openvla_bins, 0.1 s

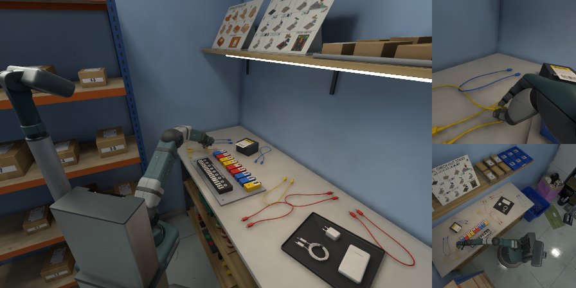R -72 19 1521, -30 53 79, 81 -31 51, 2, tips 16 33 125, 16 56 126, 7 44 63. Base. Camera 742, -3 -89 -45

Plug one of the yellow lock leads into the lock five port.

118 130 121 127 127 127 0 128 128 128 128 128 128 128 129 127 128 128 128
